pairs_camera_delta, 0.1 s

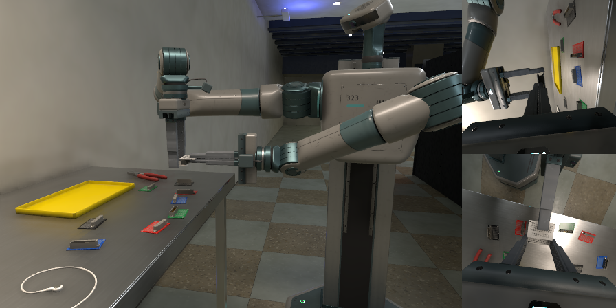R -145 19 866, 1 98 17, -12 17 -98, 59. L -97 10 856, -99 -1 12, 1 99 16, 1. Camera 274, 0 -99 -17

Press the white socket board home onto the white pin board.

R: position x=+0 y=+0 z=+0 rotation rx=-0.1 ry=+0.0 rz=+0.1 grip=-12 | L: position x=+0 y=-2 z=+0 rotation rx=+0.0 ry=+0.0 rz=+0.0 grip=-1
